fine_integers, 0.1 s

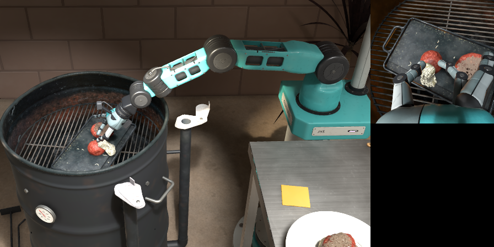R 94 -803 824, 7 -67 -74, -100 -10 0, 22, tips 0 -20 121, 19 85 109, 0 17 123, -19 87 108. Camera 1424 -590 1939, -78 6 -62, 5 100 2
9353,-80311,82438,18856,-17116,7354,2197,0,-1971,12141,1935,8532,10883,0,1706,12290,-1935,8651,10821

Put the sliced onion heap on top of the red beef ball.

9409,-81232,81639,18846,-17110,7363,2379,0,-2030,12138,1935,8571,10844,0,1834,12289,-1935,8669,10843
